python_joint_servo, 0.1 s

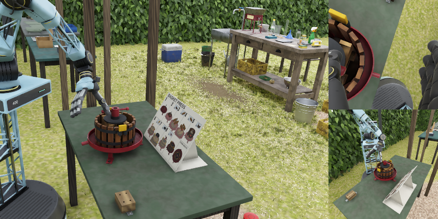R joints 35 36 68 140 90 -68 33, 555 40 257, 43 -45 -79, -47 -85 23, 152, tips 0 -93 176, 30 91 178, 0 91 178, -30 91 178. Torso joints 534. Base. Camera 1347 -1261 909, -28 88 -38, 94 33 6
arm.servo_j([0.603, 0.627, 1.186, 2.436, 1.568, -1.191, 0.575])
arm.gripper.move(0.152)
arm.move_thumb(0.000, -0.093, 0.176)
arm.move_index(0.030, 0.091, 0.178)
arm.move_middle(0.000, 0.091, 0.178)
arm.move_ring(-0.030, 0.091, 0.178)
torso.move(0.534)
base.move(0.000, 0.000, 0.000)

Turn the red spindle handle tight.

arm.servo_j([0.587, 0.623, 1.195, 2.454, 1.587, -1.200, 0.596])
arm.move_thumb(0.000, -0.092, 0.176)
arm.move_middle(0.000, 0.090, 0.178)
arm.move_ring(-0.030, 0.090, 0.178)
